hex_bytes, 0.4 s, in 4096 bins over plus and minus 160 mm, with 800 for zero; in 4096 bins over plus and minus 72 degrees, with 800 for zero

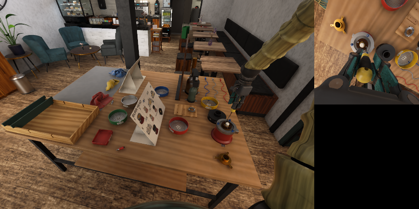R 485 522 631, 2 100 0, -5 0 100, 31. Base. Head -16 40. Camera 818, 0 64 77, 100 0 0

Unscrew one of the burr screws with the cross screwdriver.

7F57D48007F67F629AFF3800800800800800
